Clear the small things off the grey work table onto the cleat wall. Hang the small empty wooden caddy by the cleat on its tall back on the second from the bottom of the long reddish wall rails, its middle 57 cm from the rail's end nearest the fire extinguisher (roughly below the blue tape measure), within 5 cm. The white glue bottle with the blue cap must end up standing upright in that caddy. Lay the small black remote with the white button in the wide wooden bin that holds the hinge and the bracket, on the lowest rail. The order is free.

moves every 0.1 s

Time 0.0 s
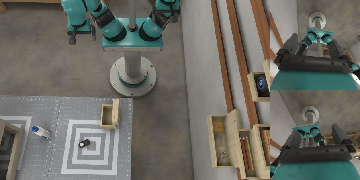C567 R440714411500600500400500500094 L537697424500600500400500499094

hold
R500502497
R499505493499499500492
R498511486498498499500
R498517478497498499500
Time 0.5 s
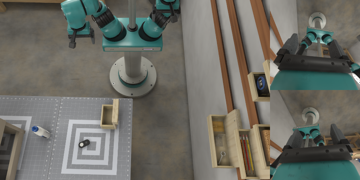C567 R439717408500600498400500499086 L537697424500600500400500499094

R498524469496497499500
R496530462494496499500
R495533458494495499500
R496533458494495499500
R495534457493495499500
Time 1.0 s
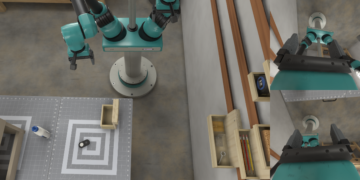C567 R438733387503599490400502491086 L537697424500600500400500499094

R495533458493495499500
R495535455494495499500
R496534457494495499500
R495533458493495499500
R495533458493495499500
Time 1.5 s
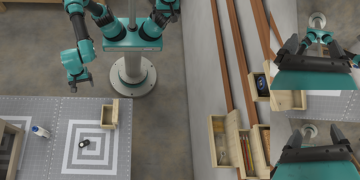C567 R435753361507597478402503480086 L537697424500600500400500499094

R496533457493495498500
R496534457494495498500
R495533457494496499500
R495534456493495499500
R496533457493495499500
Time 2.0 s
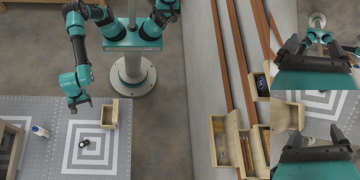C567 R432771338513594468405503470086 L537697424500600500400500499094

R496534456493495499500
R496534457493495499500
R495533457494496498500
R496533458494496498500
R496533459494495499500
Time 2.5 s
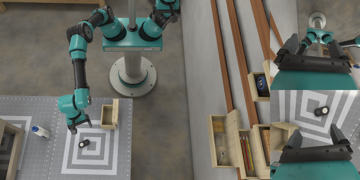C567 R430790314519589459408502462086 L537697424500600500400500499094

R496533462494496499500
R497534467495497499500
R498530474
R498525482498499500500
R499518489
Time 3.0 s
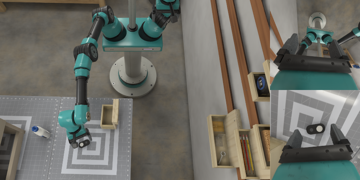C567 R429806300521587455409500458086 L537697424500600500400500499094

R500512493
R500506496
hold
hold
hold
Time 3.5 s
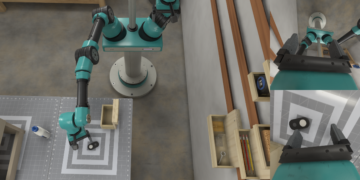C567 R429808298521587455409500458086 L537697424500600500400500499094

hold
hold
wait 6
R504498499
R510495499499499500500
R518490498498498499500
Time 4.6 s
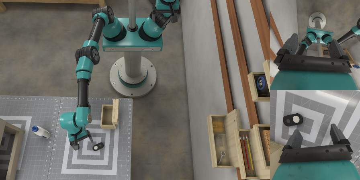C567 R431807298522586454410500457086 L537697424500600500400500499094

R525486498498498499500
R532486497497497498500
R533487496496497498500
R530493495497497499500
R523501495498498499500
